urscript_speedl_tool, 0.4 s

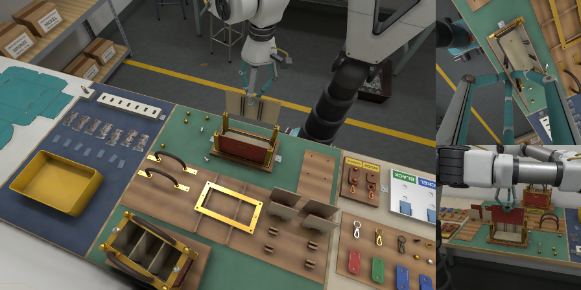R 87 530 475, 1 100 -5, -98 0 -18, 0, tips 0 -3 199, 8 6 200, -5 4 199. Base. Camera 740, -3 86 52, 100 4 0

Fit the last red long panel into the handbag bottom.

speedl(in_tool([-0.001, 0.000, 0.022, 0.07, -0.02, -0.04]), a=5)
rq_move(249)
set_thumb([0.000, 0.000, 0.000])
set_index([0.000, 0.000, 0.000])
set_middle([0.000, 0.000, 0.000])
set_base([0.000, 0.000, 0.000])
